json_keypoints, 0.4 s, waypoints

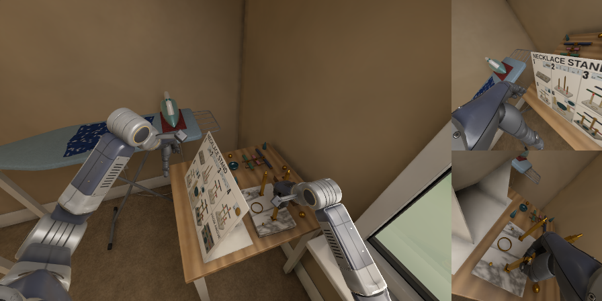R 507 -163 868, 0 0 -100, 95 30 0, 0, tips 15 37 124, 16 58 125, 7 45 63, -10 42 56, -22 42 51. L 545 227 1024, 0 0 -100, -100 0 0, 96, tips 15 12 123, 21 -106 124, 4 -106 125, -13 -107 122, -28 -104 102. Base. Head 4 39. Camera 119 7 1434, 77 6 -63, 7 -100 0
{"right": {"points": [507.3, -162.9, 987.5, 497.3, -165.7, 867.6, 516.3, -159.7, 867.5], "thumb": [15.4, 36.8, 123.9], "index": [15.9, 57.6, 124.9], "middle": [6.7, 44.6, 62.6], "ring": [-10.4, 42.0, 56.1], "little": [-22.0, 41.8, 51.3]}, "left": {"points": [545.1, 227.2, 1143.7, 486.9, 227.2, 1023.8, 602.9, 227.2, 1023.5], "thumb": [15.1, 12.0, 123.1], "index": [21.1, -105.7, 124.2], "middle": [4.0, -106.2, 125.3], "ring": [-12.5, -106.9, 121.5], "little": [-28.1, -104.4, 102.2]}, "base": [0.0, 0.0, 0.000], "head": [0.075, 0.685]}

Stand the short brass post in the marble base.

{"right": {"points": [507.0, -162.9, 982.4, 497.0, -165.8, 862.5, 516.1, -159.7, 862.4], "thumb": [18.6, 59.6, 114.5], "index": [19.9, 34.8, 114.4], "ring": [-10.2, 41.9, 56.1], "little": [-21.6, 41.8, 51.3]}, "left": {"points": [545.1, 227.4, 1143.7, 486.7, 227.4, 1023.9, 602.7, 227.4, 1023.5]}, "base": [-0.1, -0.2, 0.000]}
